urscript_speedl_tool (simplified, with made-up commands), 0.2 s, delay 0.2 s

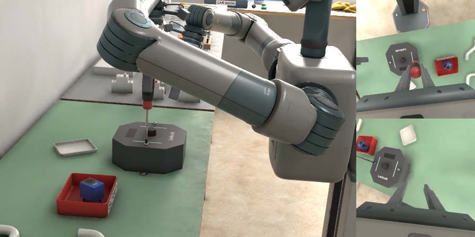R 11 537 1680, -27 91 -31, -6 31 95, 58. L -57 427 1413, 0 100 -1, -12 -1 -99, 28. Base. Camera 1512, 2 34 94, 100 -5 0

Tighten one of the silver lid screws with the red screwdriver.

right: speedl(in_tool([0.000, 0.000, 0.000, 0.00, 0.00, 0.00]), a=5)
right: rq_move(140)
left: speedl(in_tool([-0.001, -0.001, -0.017, 0.01, 0.01, -1.75]), a=5)
left: rq_move(255)
set_base([0.000, 0.000, 0.00])
